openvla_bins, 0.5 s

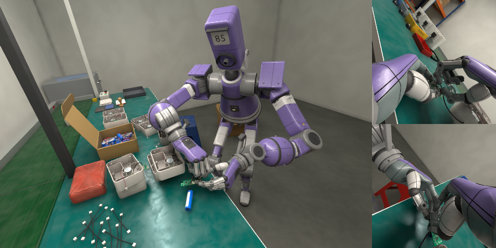R 43 174 590, 13 96 24, 67 9 -73, 0, tips 17 36 107, 18 58 108, 7 43 74, -10 40 66. L 51 175 597, -98 14 12, 4 -49 87, 7, tips 14 -43 123, 15 -76 126, 4 -54 123, -10 -40 66. Camera 479, -9 -89 -45

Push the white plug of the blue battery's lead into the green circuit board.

129 127 127 134 129 120 1 128 128 128 128 128 128 128 128 128 128 128 128 128 128 128 128 128 128 0 128 128 128 128 128 128 128 128 128 128 128 128
